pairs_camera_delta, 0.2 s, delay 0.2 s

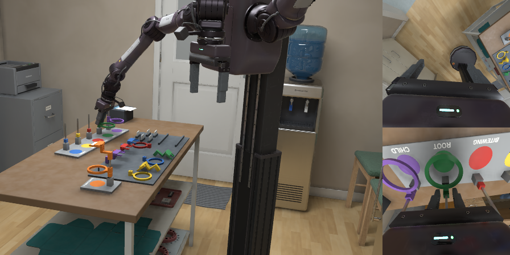R -465 -31 2097, -37 85 37, -34 24 -91, 30. L 39 -87 1027, -5 96 28, -53 -26 81, 110. Base. Camera 661, 5 -96 -28

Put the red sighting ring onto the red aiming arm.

R: position x=+3 y=-40 z=-12 rotation rx=-0.2 ry=+0.1 rz=-0.4 | L: position x=+0 y=+0 z=+0 rotation rx=+0.1 ry=+0.0 rz=+0.0 | base forward=+0 left=+0 turn_left=+0.0
